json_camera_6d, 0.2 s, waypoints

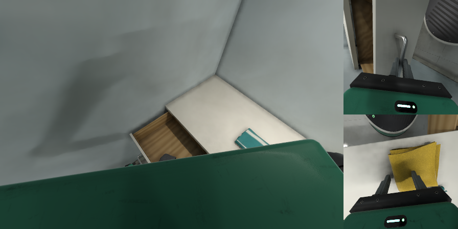R 440 322 722, -13 40 91, -63 -74 24, 60. L -192 342 839, 59 -3 80, -52 75 41, 12. Base. Camera 1610, 0 -53 -85
{"right": {"position": [0.440, 0.322, 0.722], "rotation": [-0.763, 0.545, -0.347, -0.634, -0.736, 0.238], "gripper": 0.060}, "left": {"position": [-0.192, 0.342, 0.839], "rotation": [0.615, 0.663, -0.427, -0.519, 0.748, 0.415], "gripper": 0.012}, "base": [0.000, 0.000, 0.000]}

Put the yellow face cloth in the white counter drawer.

{"right": {"position": [0.439, 0.324, 0.726], "rotation": [-0.763, 0.546, -0.346, -0.634, -0.736, 0.238], "gripper": 0.060}, "left": {"position": [-0.192, 0.342, 0.839], "rotation": [0.615, 0.663, -0.427, -0.518, 0.748, 0.415], "gripper": 0.006}, "base": [0.000, 0.000, 0.000]}
